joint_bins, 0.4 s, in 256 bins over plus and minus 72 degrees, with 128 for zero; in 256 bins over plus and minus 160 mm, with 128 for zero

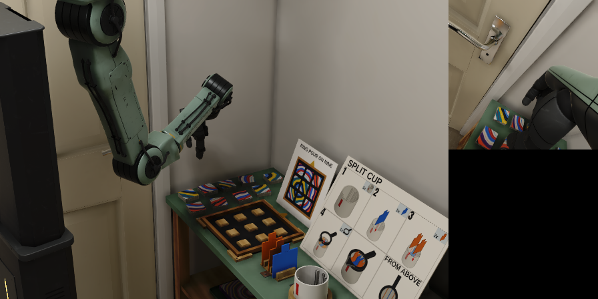R joints -18 11 99 32 -90 -54, 513 262 1023, 0 0 -100, 21 98 0, 38, tips 20 17 148, 19 95 150, 8 53 89, -13 48 80. Torso joints 845. Camera -564 -1308 1962, 54 71 -44, 80 -60 1

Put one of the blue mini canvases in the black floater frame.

128 128 129 128 127 129 86 128 128 128 128 128 128 128 128 128 128 128 128 113
